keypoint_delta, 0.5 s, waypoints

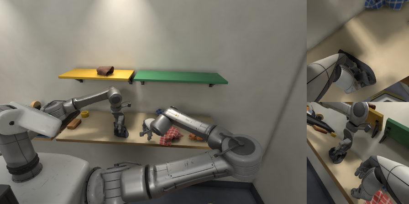R -26 553 743, -9 95 29, -30 -31 90, 38, tips 14 24 134, 25 78 136, 6 78 135, -11 79 131. L -199 588 819, 1 86 -51, 0 -51 -86, 7, tips 16 -37 135, 25 -61 136, 7 -61 135, -12 -55 132. Base. Camera 622, 1 42 91, 100 -2 0

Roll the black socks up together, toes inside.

R500501501499498503503502495t500501500i500500499m500499500 L500488486500515513500525567t498512500i500485500m500485500r500483499 B500500500
